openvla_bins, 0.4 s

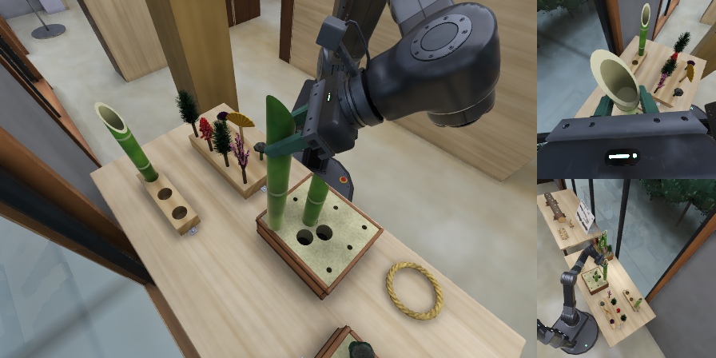R 14 -64 382, -73 24 64, 23 -80 56, 43. Camera 736, 0 -58 -82

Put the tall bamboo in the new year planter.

183 143 121 128 143 151 77
